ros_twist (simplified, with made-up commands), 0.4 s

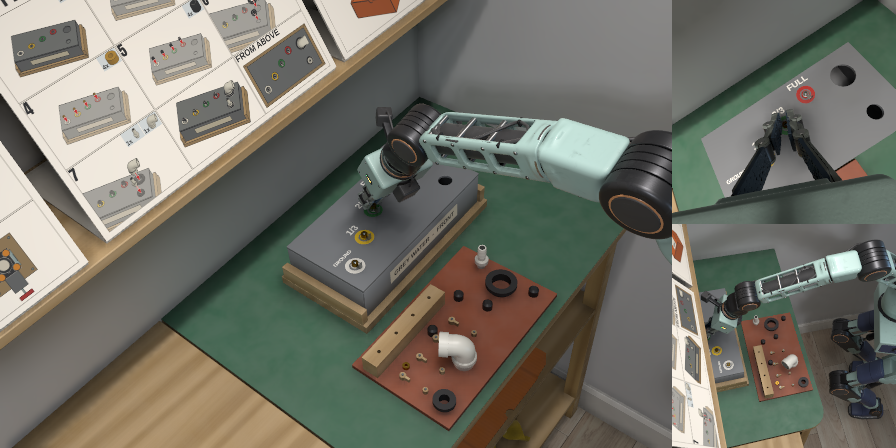R 707 243 924, 53 1 -85, 2 -100 0, 10. Base. Camera -160 704 1871, 64 -28 -71, -49 -87 -10

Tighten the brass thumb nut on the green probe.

twist: {linear: {x: -0.001, y: 0.000, z: 0.003}, angular: {x: -0.01, y: 0.01, z: -0.91}}
gripper: {position: 0.020}
cmd_vel: {linear: {x: 0.000, y: 0.000}, angular: {z: 0.000}}
